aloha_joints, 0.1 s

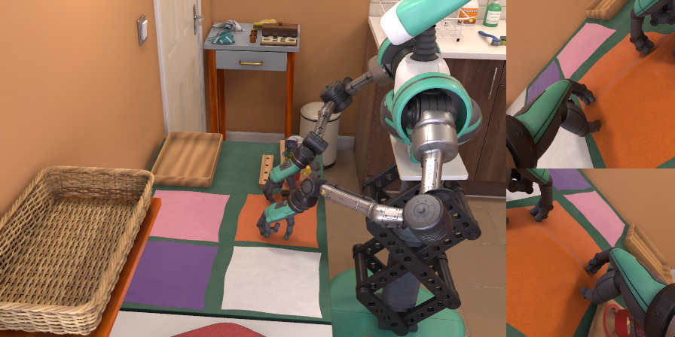R joints 53 22 -84 105 15 -78 73, 417 56 795, 0 0 -100, 98 20 0, 35, tips 15 22 124, 23 71 125, 6 73 125, -9 40 65, -22 39 59. L joints 6 63 -31 122 27 -52 42, 417 238 795, 0 0 -100, -98 18 -1, 40, tips 14 -18 125, 24 -73 125, 6 -73 125, -10 -40 66, -21 -39 59. Torso joints 277. Base. Camera 362 1499 1782, 9 -85 -52, -99 -10 1
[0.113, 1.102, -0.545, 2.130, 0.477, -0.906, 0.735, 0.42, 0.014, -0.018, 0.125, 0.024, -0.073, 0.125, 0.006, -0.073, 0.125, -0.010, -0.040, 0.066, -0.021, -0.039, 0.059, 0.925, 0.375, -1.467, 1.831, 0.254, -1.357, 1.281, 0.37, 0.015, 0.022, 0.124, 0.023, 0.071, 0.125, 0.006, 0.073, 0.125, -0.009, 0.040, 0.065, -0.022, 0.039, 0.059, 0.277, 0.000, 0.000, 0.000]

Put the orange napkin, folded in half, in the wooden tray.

[0.113, 1.096, -0.550, 2.120, 0.473, -0.900, 0.732, 0.00, 0.018, -0.054, 0.114, 0.022, -0.056, 0.121, 0.006, -0.058, 0.120, -0.010, -0.040, 0.063, -0.021, -0.039, 0.057, 0.922, 0.375, -1.469, 1.823, 0.255, -1.350, 1.280, 0.00, 0.019, 0.058, 0.111, 0.022, 0.055, 0.120, 0.005, 0.054, 0.119, -0.009, 0.040, 0.063, -0.021, 0.039, 0.057, 0.276, 0.000, 0.000, 0.000]
